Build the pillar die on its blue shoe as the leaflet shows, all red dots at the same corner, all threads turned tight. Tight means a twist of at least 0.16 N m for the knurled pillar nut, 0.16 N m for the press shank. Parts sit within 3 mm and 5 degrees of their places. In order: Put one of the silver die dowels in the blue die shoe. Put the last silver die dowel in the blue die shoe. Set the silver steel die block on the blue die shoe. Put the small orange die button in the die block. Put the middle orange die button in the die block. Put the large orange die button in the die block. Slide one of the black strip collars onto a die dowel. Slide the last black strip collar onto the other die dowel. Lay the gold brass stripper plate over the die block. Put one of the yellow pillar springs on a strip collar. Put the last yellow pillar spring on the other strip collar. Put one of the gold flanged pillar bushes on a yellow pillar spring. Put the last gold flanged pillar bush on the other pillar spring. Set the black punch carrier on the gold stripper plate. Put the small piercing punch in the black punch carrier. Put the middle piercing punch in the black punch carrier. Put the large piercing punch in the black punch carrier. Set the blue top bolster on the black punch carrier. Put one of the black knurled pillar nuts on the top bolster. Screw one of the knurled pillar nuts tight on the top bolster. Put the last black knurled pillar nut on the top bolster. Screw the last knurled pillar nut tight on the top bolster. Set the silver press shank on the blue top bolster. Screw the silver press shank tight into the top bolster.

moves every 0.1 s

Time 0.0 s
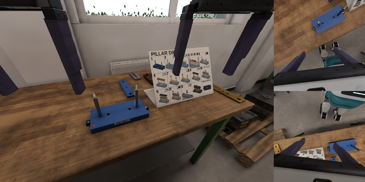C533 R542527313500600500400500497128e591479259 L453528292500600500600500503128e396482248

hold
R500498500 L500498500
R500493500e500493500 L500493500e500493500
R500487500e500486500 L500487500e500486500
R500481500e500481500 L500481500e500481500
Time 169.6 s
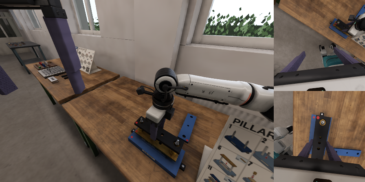C533 R522602319501600501562498578056e593541296 L453528292500600500600500503128e397482248

hold
R499496500500500500500
hold
hold
R500500499
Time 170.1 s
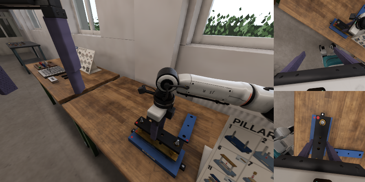C533 R522602319500600500562500578056e593542296 L453528292500600500600500503128e397482248

R500505499
R500505499
R500506499500500500510
hold
R500499499
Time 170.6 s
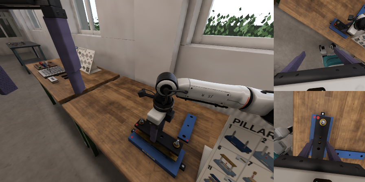C533 R522606319500600500562500578056e593544296 L453528292500600500600500503128e397482248

hold
hold
hold
R500499500
R501491501
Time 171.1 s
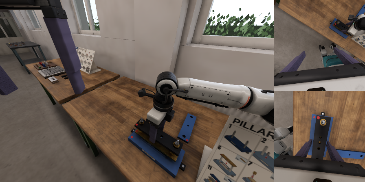C533 R522605319500600500562500578066e593543296 L453528292500600500600500503128e397482248

R504481502
R511474504500499500500
R519473508500498500496
R531480513499497500500
R541488518499496500492
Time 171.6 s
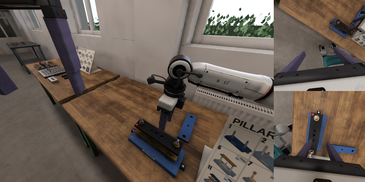C533 R532593324500600500559500580058e598538293 L453528292500600500600500503128e397482248

R551497522500496500500
R557502525500495500496
R560505525500495499500
R560506525500495499496
R561506522501494499500
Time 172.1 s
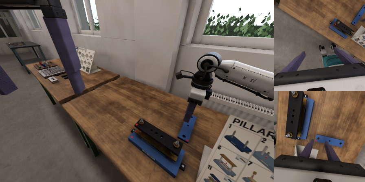C533 R560594336499600499553501585050e612540283 L453528292500600500600500503128e397482248

R562505517501494499496e518499482
R563505510500494499500e519499479
R563506503500494500495e520501476
R563507493501494500500e522502471
R562507483501494499496
